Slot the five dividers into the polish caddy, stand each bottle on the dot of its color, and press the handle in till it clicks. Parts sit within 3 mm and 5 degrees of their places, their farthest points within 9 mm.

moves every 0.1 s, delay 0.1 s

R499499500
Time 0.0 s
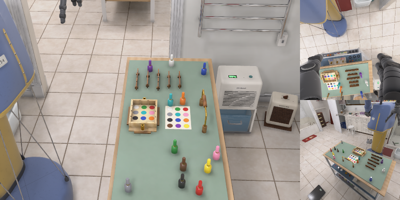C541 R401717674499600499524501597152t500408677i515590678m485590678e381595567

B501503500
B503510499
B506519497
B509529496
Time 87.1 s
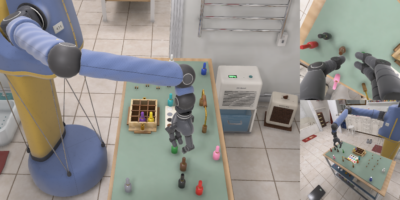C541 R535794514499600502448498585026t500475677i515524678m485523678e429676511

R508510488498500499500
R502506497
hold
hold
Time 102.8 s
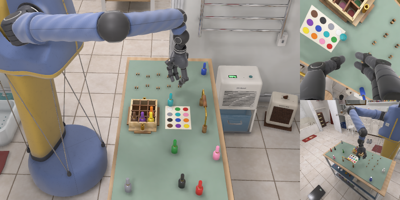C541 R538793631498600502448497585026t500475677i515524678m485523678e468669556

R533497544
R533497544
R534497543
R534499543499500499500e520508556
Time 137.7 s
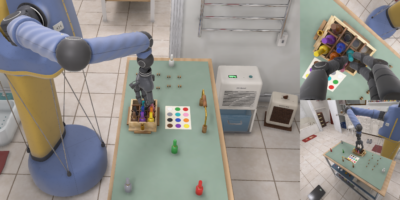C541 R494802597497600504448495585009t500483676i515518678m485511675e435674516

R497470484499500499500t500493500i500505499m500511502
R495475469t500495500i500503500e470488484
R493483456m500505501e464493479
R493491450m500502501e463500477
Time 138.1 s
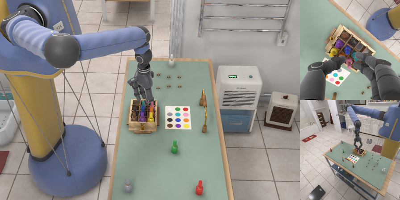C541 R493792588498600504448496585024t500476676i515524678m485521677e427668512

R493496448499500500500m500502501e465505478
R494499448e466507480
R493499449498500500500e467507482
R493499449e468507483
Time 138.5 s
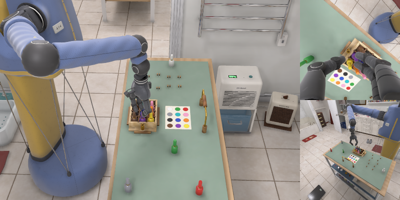C541 R490791566498600504448495585026t500476676i515524678m485524678e411669503

R493498448498500499500e468507484
R493499448e470507486
R493499448e471509487
R493499448498500500500e473507489
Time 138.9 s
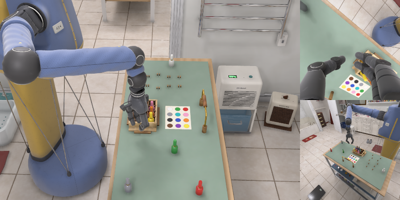C541 R487791540499600503448497585026t500476676i515524678m485524678e394672495

R493498449e475507490
R493498449498500499500e475507491
R493499448e478508492
R493499448e480508493
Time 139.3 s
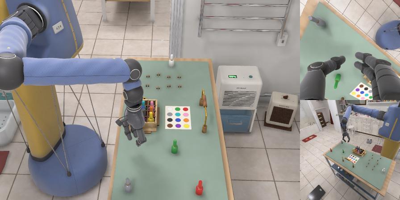C541 R485791521500600502448498585026t500476676i515524678m485524678e386674492

R493500449498500500500e483508494
R493501448e486508495
R493503449498500500500e489507496
R493505452e491509496
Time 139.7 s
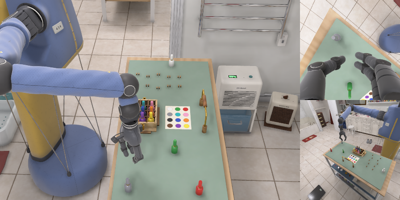C541 R481792496500600502448498585026t500476676i515524678m485524678e377678489

R494508457498500499500e494509497
R496510471
R497509485
R499505496
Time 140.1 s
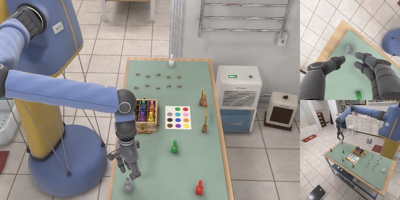C541 R480796483500600501448499585026t500476676i515524678m485524678e375680488

hold
hold
hold
R499492501
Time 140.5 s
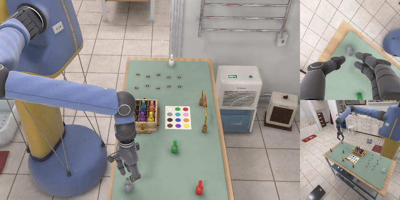C541 R480797482501600500448500585026t500476676i515524678m485524678e374681488

R500486503
R500481513
R500481525500501500500
R501485538500502500500e504494502
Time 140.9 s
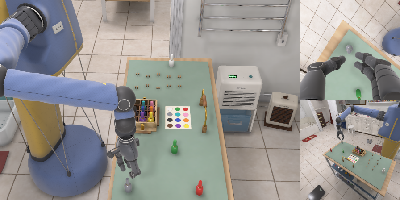C541 R480791487501600500448500586026t500476676i515524678m485524678e373679488

R501490548500502501500e508493503
R502493553500502501500e511494503
R502495555500502500500e512496503
R502497555501503500500e512496503
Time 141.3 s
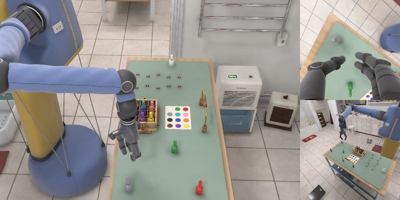C541 R481789507500600499451501587026t500476676i515524678m485524678e377675489

R501498555501503500500e515497504
R501498555501503500500e518497505
R501499555501503500500e520496506
R501500555e522496507
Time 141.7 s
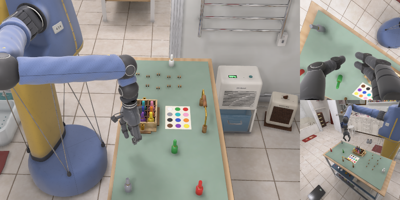C541 R481788527501600499454501589026t500476676i515524678m485524678e382673491

R502499555501502500500e525496508
R502499554501503500500e526496509
R501499554501503500500e527496510
R501500555501503500500e529496511
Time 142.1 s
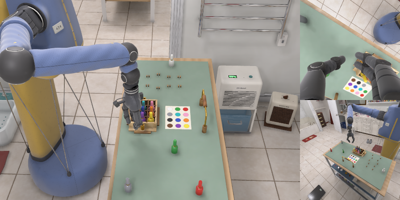C541 R482789552500600499458501591026t500476676i515524678m485524678e396670496

R501500555501503500500e531496513
R501501554e532497515
R501504553502502500500e532498516
R501506551502502500500e533502516
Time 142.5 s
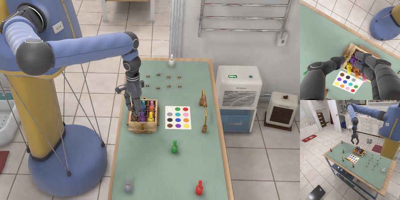C541 R483790574501600499462501592026t500476676i515524678m485524678e411667504

R501509545501502500500e532503516
R500511531e523507511
R500510517
R499505507501500500500
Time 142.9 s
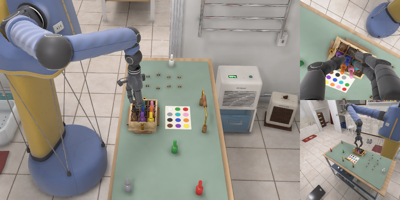C541 R484795588500600499463501593026t500476676i515524678m485524678e422668509

hold
hold
hold
R500503502t500503500i500495500m500496500
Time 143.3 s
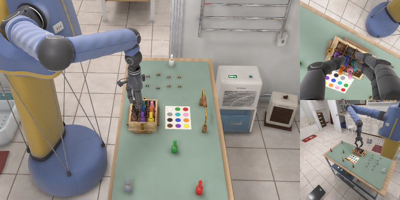C541 R483795588500600500463500593026t500476676i515524678m485524678e422668509

R500507501t500504500m500495500
R499513501t500504500i500494500m500495500
R499516500t500504501i500494500m500495500
R500514501t500504501i500494500m500495500
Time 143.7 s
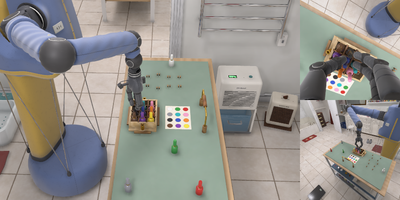C541 R483800588500600500463500593015t500480676i515518678m485518678e424672509

R500509501t500505500i500495500m500495500
R500504501t500502499i500498499m500499499
Rt500504498i500496498m500498499
Rt500507497i500494497m500496498
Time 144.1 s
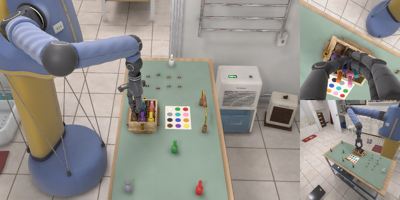C541 R484803588500600500463500593009t500483677i515515678m485514678e425674509

Rt500508497i500493497m500495498
R499497501
R499492501i500492497m500497499
R499484502
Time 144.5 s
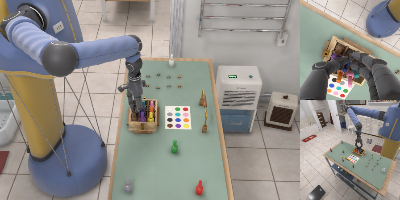C541 R484802588500600500463500593004t500485676i515515678m485510676e424673509

R500470502e490481500
R501458502
R509453502500500501500
R518457502
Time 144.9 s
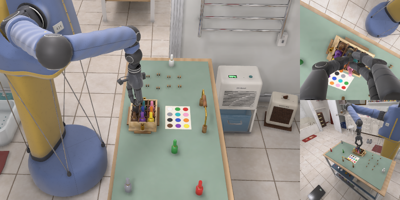C541 R484790588501600500463500593004t500486676i515515678m485509675e421667509

R534469503e511485513
R545482504501500501500e522491519
R551495505501500502500e530499521
R552503505e533506521
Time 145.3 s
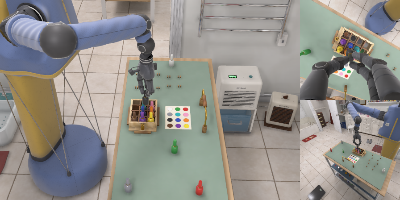C541 R499779589499600502463498593003t500486676i515515678m485509675e425660515

R551510504500500500500e534510522
R549515504501500500500e533512522
R546522504
R543528504
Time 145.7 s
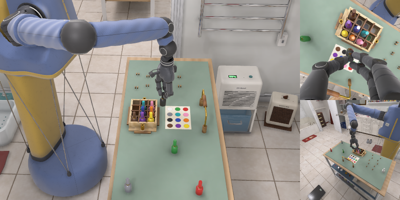C541 R521784590496600503463496593003t500486676i515515678m485509675e439662525

R533535503500500500500
R521538503
R510531502500500499500
R503520501e506515500
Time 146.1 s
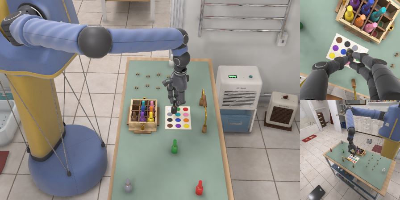C541 R533799591495600504463495593003t500486676i515515678m485509675e451672532

R499509501e502505500
Re501503500
R500499502
Rt500503500m500501501
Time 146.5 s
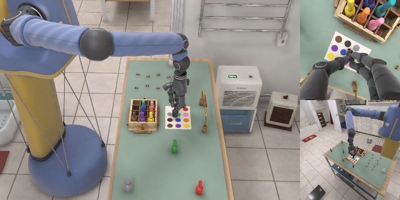C541 R534803591496600504463495593002t500487675i515514677m485509675e453675532

Rt500499501i500495499m500503502
R499501501
R499503501i500496499
R499504501t500503499i500496499m500499500
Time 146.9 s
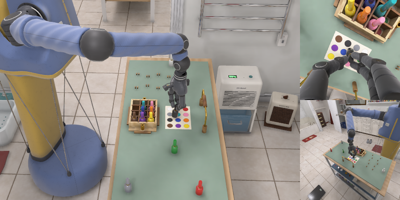C541 R534803591496600504463495593005t500485677i515513678m485511677e453675532

R499504501
R499504501
R499504502
Ri500496499
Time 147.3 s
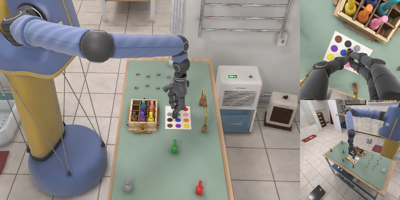C541 R534805591496600504463495593003t500486676i515512678m485510677e453676532

Rt500503499
R499499501t500505498i500496498m500498499
hold
Ri500496498m500497499
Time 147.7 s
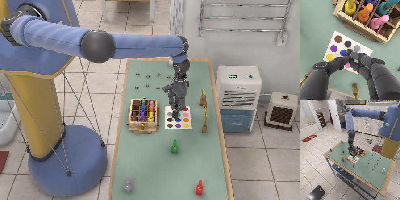C541 R534806591496600504463495593002t500486676i515511677m485510677e453677532

Rt500506498i500496499m500498499
R500498502
hold
Rt500505498
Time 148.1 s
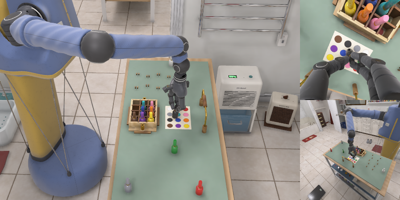C541 R534806591496600504463495593001t500487676i515512678m485510677e454677532

R499499501t500501499i500499499m500501500
Rt500494500i500506500m500508501
Rt500489500i500511500m500512501
Rt500489501i500511501m500512501
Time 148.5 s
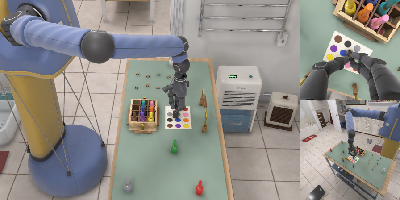C541 R534806591496600504463495593012t500482676i515516678m485516677e453677532

hold
Ri500503500
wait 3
R500498501
R499492501
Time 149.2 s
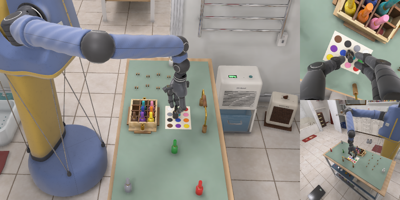C541 R534806591496600504463495593026t500475677i515523678m485524678e453677532

R499485501
R496482501500496500500
R492484501500490500500
R487486501500485499500
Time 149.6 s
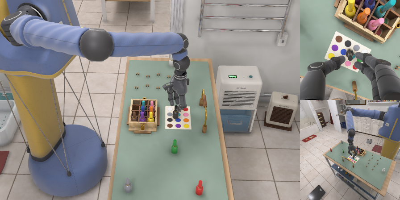C541 R533802591496600504462495592026t500475677i515523678m485524678e452674532

R483487501500483499500
R480489501500482499500
R480490501499481499500e490487496
R481492500499480500500e491487497
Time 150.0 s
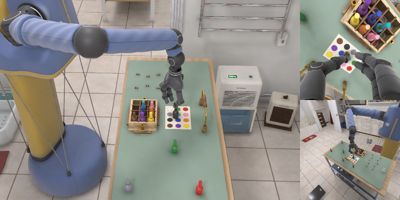C541 R527797591497600503441496581026t500475677i515523678m485524678e448669529

R481493501500480500500e491490496
R482494501500481500500
R481495500500481499500
R482495500500481499500
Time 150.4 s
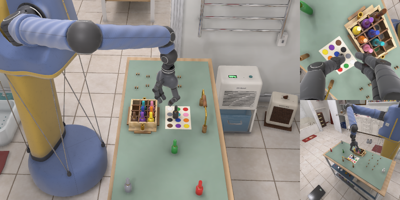C541 R519794591497600502421497561026t500475677i515523678m485524678e443664527

R481495501500481500500
R482495501499481500500
R482495501499481499500
R482496501500481499500e490492496
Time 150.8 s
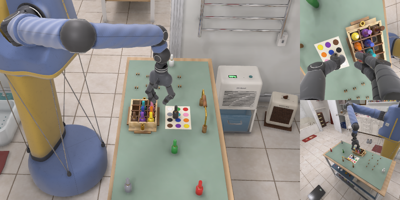C541 R512793590498600501407498536026t500475677i515523678m485524678e439661525

R481496501500481500500e490493495
R480496500500481500500e489495494
R480497501500481499500
R479498501500481499500
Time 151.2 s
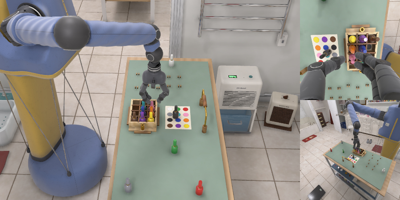C541 R504791590499600500400499509026t500475677i515523678m485524678e434657523

R478499500499481499500
R479501500499482500500
R480504501500484500500
R485507501500490500500e495503495
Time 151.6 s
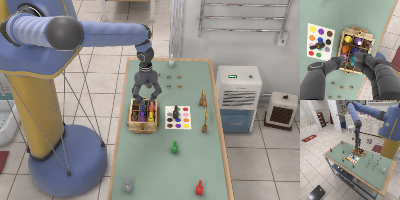C541 R495792590500600500402500479026t500475677i515523678m485524678e428656519

R491509500500495500500
R496506502
R498502502
hold
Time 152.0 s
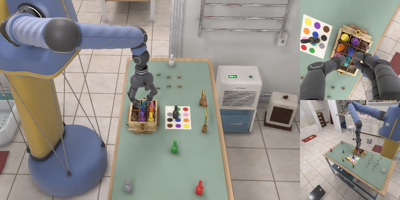C541 R491795589500600500404500472026t500475677i515523678m485524678e428657518

hold
hold
R499502501t500503500i500497500m500497500e501508496
R500506501t500505500i500495500m500495500e502516493
R500513501t500505500e503525490
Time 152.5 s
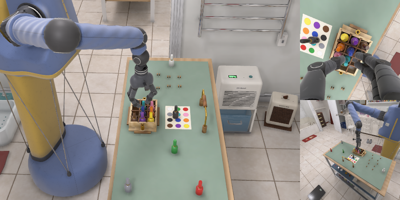C541 R491796590500600500404500472025t500475677i515523678m485523678e428658518

R499517500t500505500i500495500m500495500e504525492
R499515500t500505500i500495500m500495500
R499509501t500505500i500495500m500495500
R499504502t500504500i500495500m500495500
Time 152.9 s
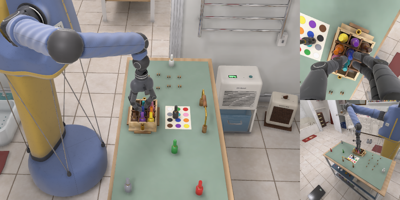C541 R491803589500600500404500472011t500483677i515516678m485517678e430666515

Rt500502499i500499499m500499499
Rt500505497i500497498m500498498
Rt500508496i500494497m500496498
Rt500507497
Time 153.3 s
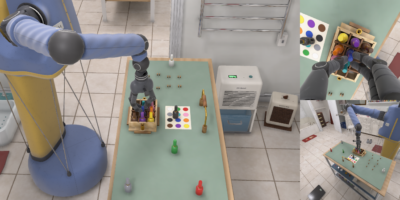C541 R491803589500600500404500472007t500485676i515516678m485513677e430667515

Ri500493498
R499494502499499500500
R499488502i500492498
R500479502498496501500m500499500
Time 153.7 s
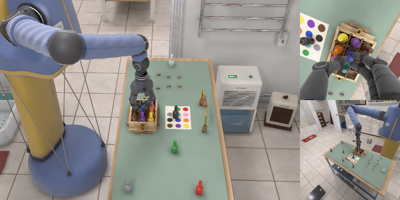C541 R491802589500600500404500471004t500486675i515516678m485510676e430665516

R501470501497493503500
R501472500497493504500
R501486501498496503500
hold
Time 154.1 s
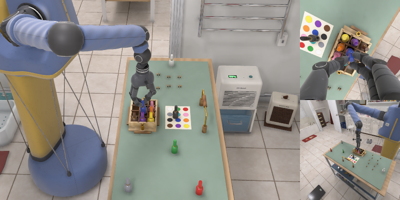C541 R492793589497600497407496464003t500486675i515516678m485509676e430659519

R500501500
Ri500491497
hold
hold
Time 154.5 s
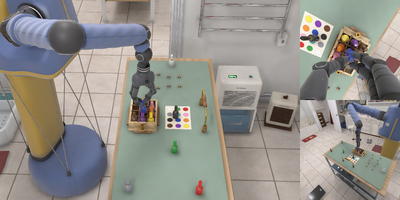C541 R492793589496600496407495463003t500486675i515515678m485509676e431659519

hold
R500500502500500501500
R501501502501500503500
R501502501501500505500
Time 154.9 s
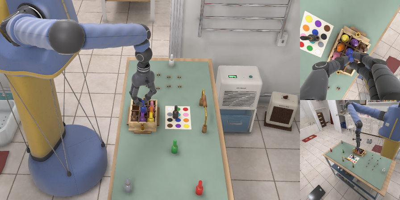C541 R492793589495600496407494463003t500486675i515515678m485509676e431659519

R501503501501500504500e507502505
R501508501500500503500
R500513501
R499515501
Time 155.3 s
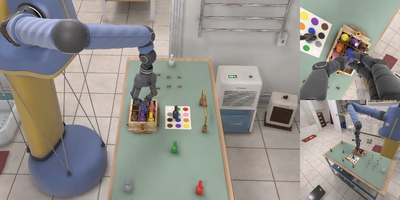C541 R492795589490599497408489463003t500486675i515515678m485509676e434660521

R499515501500500499500t500502500i500492497m500501501
R499512501t500500501i500494497m500503501
R499508501
Rt500502499i500495498
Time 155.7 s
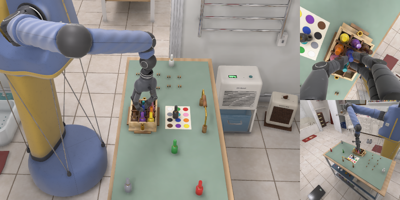C541 R492802589490599497408489463005t500485676i515515678m485510676e436664521

R500500502t500503499i500496499
Rt500504499
Rt500503499
Ri500497499
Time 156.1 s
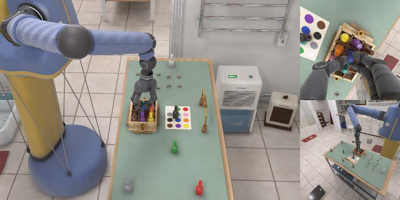C541 R492803589490599497408490463006t500485677i515515678m485512677e437665521

Rt500501500i500499500
Rt500499500i500501500m500501500
Rt500497500i500502500m500502500
Rt500496500i500503500m500504500
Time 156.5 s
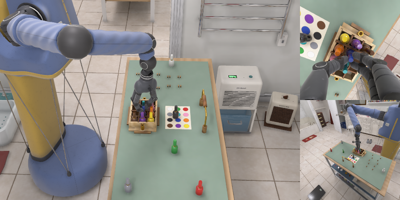C541 R492803589490599497408490463007t500484677i515516678m485512677e437665521

R499499501t500495500i500504500m500505500
Rt500493500i500507500m500508501
Rt500494500m500508501
Ri500504500
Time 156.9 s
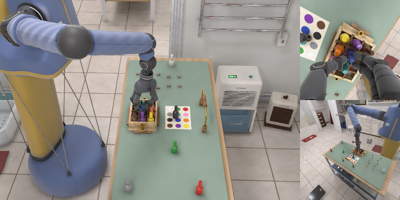C541 R492803589490599497408490463018t500479677i515520678m485517677e437665521

Ri500501500
hold
hold
R499497501
R499491501
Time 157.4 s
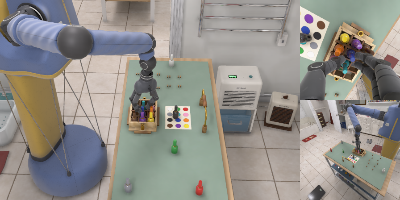C541 R492803589490599497408490463026t500475677i515524678m485523678e437665521

R500485501500501500500
R504483502500505500500
R509484502500510499500
R514487502499515499500e502497503
